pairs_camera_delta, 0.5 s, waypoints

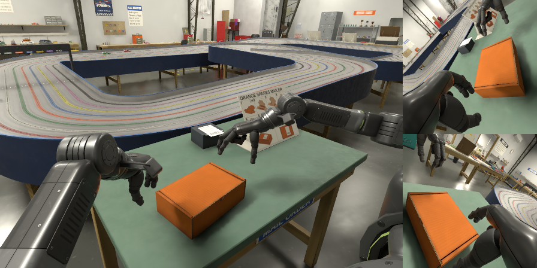R 112 67 768, -27 91 31, -95 -30 4, 92, tips 15 -7 124, 24 100 126, 6 100 125, -10 40 66, -21 39 60. L -135 139 583, 3 83 56, -25 55 -80, 40, tips 15 -19 125, 23 -75 125, 6 -75 126, -10 -40 66, -21 -39 60. Base. Camera 534, 1 -91 -42

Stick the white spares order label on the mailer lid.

R: position x=+57 y=-33 z=+53 rotation rx=+7.8 ry=-9.9 rz=-9.4 grip=-1 thumb thumb_x=+0 thumb_y=+1 thumb_z=+0 index index_x=+0 index_y=-1 index_z=+0 middle middle_x=+0 middle_y=+0 middle_z=+0 ring ring_x=+0 ring_y=+0 ring_z=+0 little little_x=+0 little_y=+0 little_z=-1 | L: position x=+0 y=+0 z=+0 rotation rx=+0.1 ry=+0.0 rz=+0.0 grip=+1 thumb thumb_x=+0 thumb_y=+0 thumb_z=+0 index index_x=+0 index_y=+0 index_z=+0 middle middle_x=+0 middle_y=+0 middle_z=+0 ring ring_x=+0 ring_y=+0 ring_z=+0 little little_x=+0 little_y=+0 little_z=+0 | base forward=+0 left=+0 turn_left=+0.0
